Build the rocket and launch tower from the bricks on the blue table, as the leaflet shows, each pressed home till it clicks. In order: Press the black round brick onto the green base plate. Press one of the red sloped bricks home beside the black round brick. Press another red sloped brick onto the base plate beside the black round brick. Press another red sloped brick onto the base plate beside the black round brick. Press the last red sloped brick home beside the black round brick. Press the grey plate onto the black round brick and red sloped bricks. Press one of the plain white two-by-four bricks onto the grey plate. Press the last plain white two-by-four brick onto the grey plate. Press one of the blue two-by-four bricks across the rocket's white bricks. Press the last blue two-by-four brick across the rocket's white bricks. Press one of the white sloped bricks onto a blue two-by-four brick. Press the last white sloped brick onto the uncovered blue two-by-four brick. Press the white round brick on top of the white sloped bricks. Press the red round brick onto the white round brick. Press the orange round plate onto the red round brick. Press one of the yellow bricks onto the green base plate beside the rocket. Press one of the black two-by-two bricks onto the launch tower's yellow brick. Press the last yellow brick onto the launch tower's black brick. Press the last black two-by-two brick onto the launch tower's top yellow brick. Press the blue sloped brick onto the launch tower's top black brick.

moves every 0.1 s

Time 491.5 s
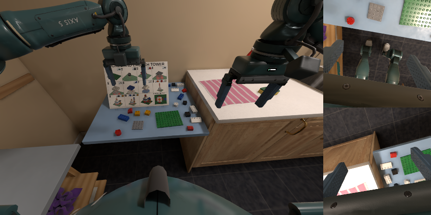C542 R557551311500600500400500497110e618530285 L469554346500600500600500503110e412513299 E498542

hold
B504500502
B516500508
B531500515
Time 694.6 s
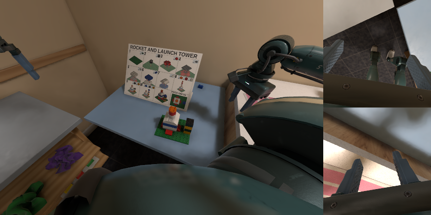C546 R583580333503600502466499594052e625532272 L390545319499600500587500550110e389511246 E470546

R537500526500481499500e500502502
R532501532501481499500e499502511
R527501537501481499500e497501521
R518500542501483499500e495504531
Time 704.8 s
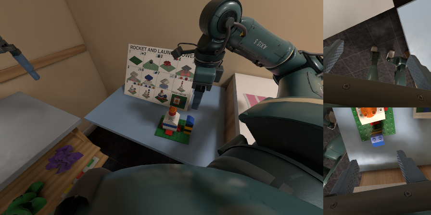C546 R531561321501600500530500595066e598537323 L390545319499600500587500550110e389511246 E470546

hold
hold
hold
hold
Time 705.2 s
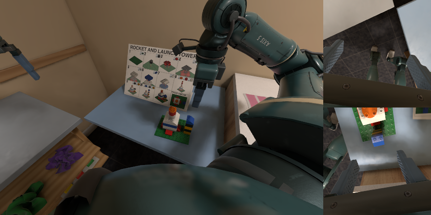C546 R531560321500600500530500595066e598537323 L390545319499600500587500550110e389511246 E470546

hold
hold
hold
hold
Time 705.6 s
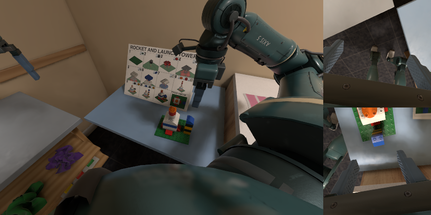C546 R531560321500600500530500595066e598537323 L390545319499600500587500550110e389511246 E470546

done
